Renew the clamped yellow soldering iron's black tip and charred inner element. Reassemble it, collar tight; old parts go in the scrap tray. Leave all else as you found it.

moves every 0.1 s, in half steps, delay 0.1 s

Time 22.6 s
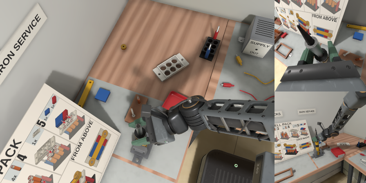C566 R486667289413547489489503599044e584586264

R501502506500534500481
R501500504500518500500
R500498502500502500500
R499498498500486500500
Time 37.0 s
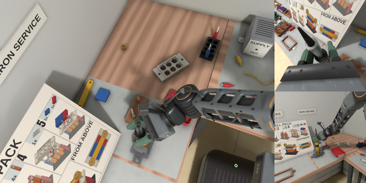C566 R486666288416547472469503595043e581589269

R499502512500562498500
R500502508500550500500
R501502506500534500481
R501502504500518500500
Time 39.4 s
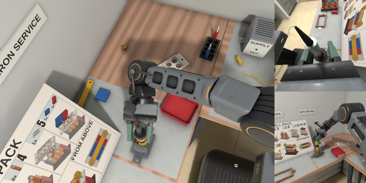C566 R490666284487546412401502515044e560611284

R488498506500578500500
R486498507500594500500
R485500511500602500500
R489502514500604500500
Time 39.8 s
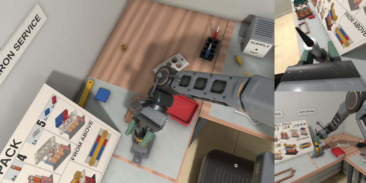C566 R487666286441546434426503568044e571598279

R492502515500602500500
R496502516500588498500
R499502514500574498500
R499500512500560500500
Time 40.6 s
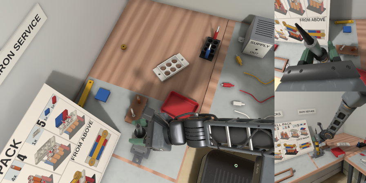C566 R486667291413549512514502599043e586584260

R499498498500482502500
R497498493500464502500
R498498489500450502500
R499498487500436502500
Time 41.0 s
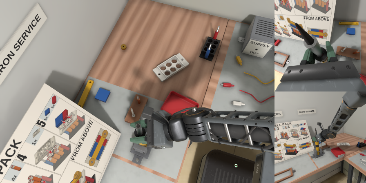C566 R486667290412548497498502600034e585585262

R501498486500424502500
R504498484500416502500
R506498485500412500500
R509498488500412500500
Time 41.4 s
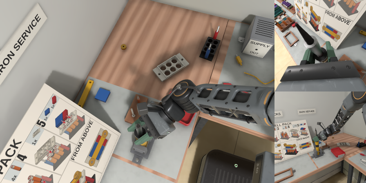C566 R487667287427547451445503584034e579590271

R511498488500414500500
R512498491500416500500
R512496493498422500500
R511494496498436500500
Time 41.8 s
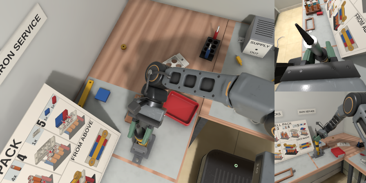C566 R489667285468547417407502537034e567602281

R509492498500452500500
R504490499500470500500
R502490499498486500500
hold
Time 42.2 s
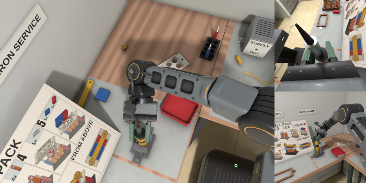C566 R490666285494546412400502508034e559612284

hold
R502498500500500500500
hold
hold
hold
R500500500
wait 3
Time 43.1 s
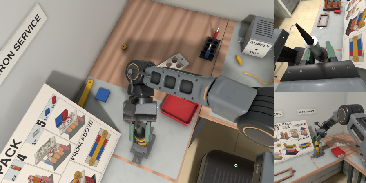C566 R490666285494546411400502507034e559613285

hold
R500494500500496500510
R500492500
R498494500498512500500
R494498501498534500500
R491502502500558500500
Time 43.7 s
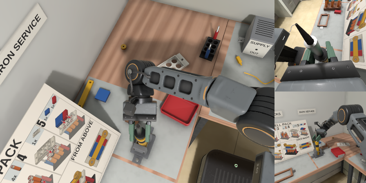C566 R490666285493546411400502509037e559612284

R487502505500578500500
R486498507500592500500
R486500509500600500500
R487500513500604498500
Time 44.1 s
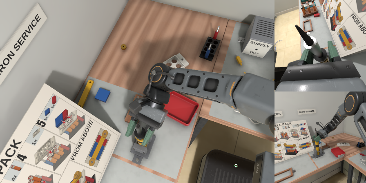C566 R487666285450546426418502557044e571599279

R492502517500604498500
R496502516500592498500
R499502514500576498500
R499500512502562500500
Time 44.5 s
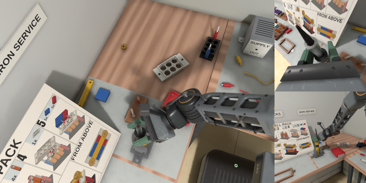C566 R486667289415547478477503597044e583587266

R500502508502550500500
R501502506500534498481
R499500504498518500500
R500498502500502500500
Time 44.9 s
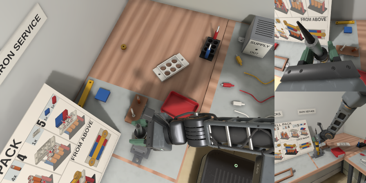C566 R486667290413548510513502599044e586585260

R499498498500486500500
R497498495500468502500
R498498491500452502500
R498498489500440502500
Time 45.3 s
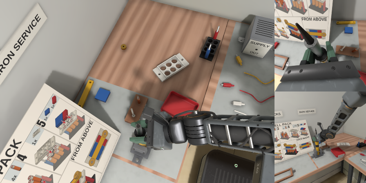C566 R486667290412548503505502600034e586585261

R499498485500426502500
R502498484500416500500
R504498484500414500500
R507498487500414500500
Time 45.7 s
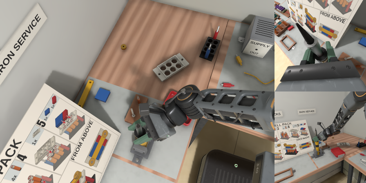C566 R486667288422547460456502590034e580589270

R509498488500414500500
R511498490500416500500
R512498493500422500500
R510498494498432500500
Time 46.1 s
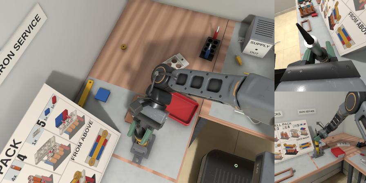C566 R488666285459546422412502548034e569601281

R509498496500450500500
R505498497500466500510
R502498499500480500500
R500498498500494500500
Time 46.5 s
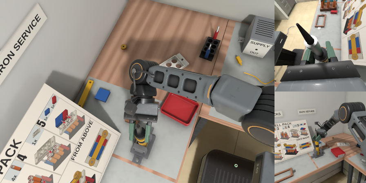C566 R490666285490546412401502512034e560612284

R498500500500514500500
R494500499500534500500
R490500500498558500500
R487500503498578500500
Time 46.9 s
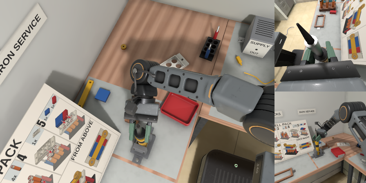C566 R490666285483546413402502520034e562609284

R486498507500594500500
R485498511500602500500
R489500514500606498500
R492502517500602498500
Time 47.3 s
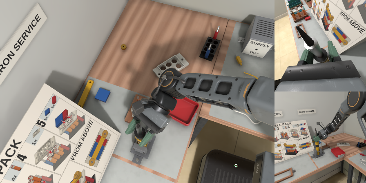C566 R486666286435546440433502574044e575594275

R496502516500586498500
R499502514500574498500
R499500512500560500500
R500500508500546500481
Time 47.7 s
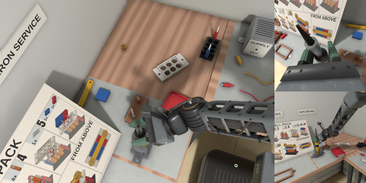C566 R486667289413548491491503600044e584586264

R501500506500530500500
R499502504500516500500
R500500502500498500500
R499498498500482500500
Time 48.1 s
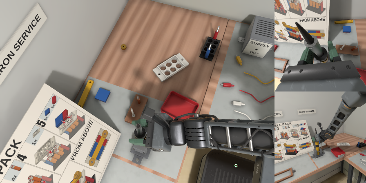C566 R486667291413548512515502599042e586584260

R497496493502464500500
R498496491500450502500
R499496487500436502500
R501496486502424500500
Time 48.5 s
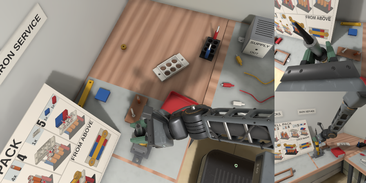C566 R486667290413548492493503600034e585586263

R504496484500414500500
R506496485500412500500
R507496487500412502500
R511496488500414502500
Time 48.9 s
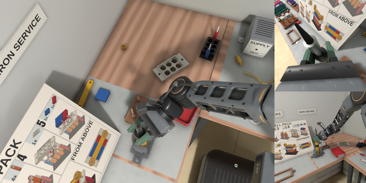C566 R487667287431547445439503579034e577592274

R512496491500416500500
R513500495500422498500
R511498498500434498500
R509496498500452500500
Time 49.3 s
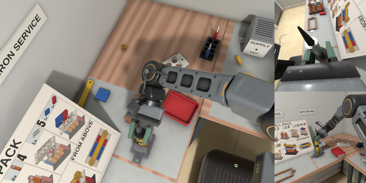C566 R489666285473546416405502531034e565606283

R506496499498470500500
R504498499498486500500
hold
hold
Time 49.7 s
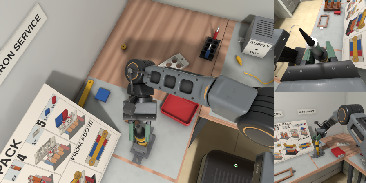C566 R490665285495546411400502507034e559613285

hold
R500498502500500500510
hold
R500500500
hold
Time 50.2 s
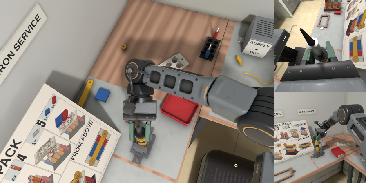C566 R490665285495546411400502506034e559613285

hold
hold
R498496500502506500500
R496486501506518499500
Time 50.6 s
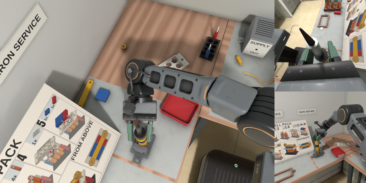C566 R490665285495546411400502507044e559613285

R496476501511528498500
R495470503513534499500
R495470503511534496500
R497474503511532496500
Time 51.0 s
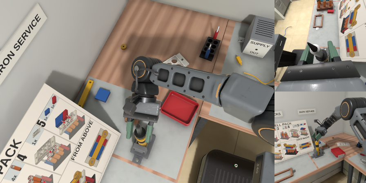C566 R489661285480551416403502524044e564605282

R497482503509524498460
R498490501504512499460
R498496501500504500460
R500500500500500500460
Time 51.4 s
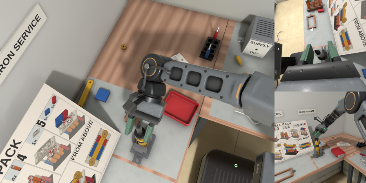C566 R489657285468557424409502540040e570599278

hold
hold
hold
hold
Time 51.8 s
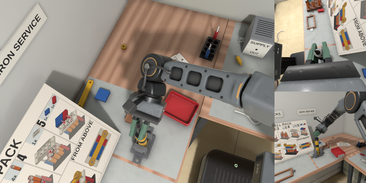C566 R489657285468557424409502540015e570598278

hold
R500480500
R500456500
R500426500
R502384500
